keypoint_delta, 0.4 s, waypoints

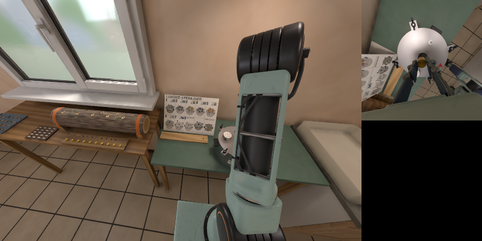R 380 514 463, 0 100 0, 61 0 -80, 27. Base. Camera 797, 0 71 70, 100 0 0

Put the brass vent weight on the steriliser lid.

R561545482507501493495501508 B500500500
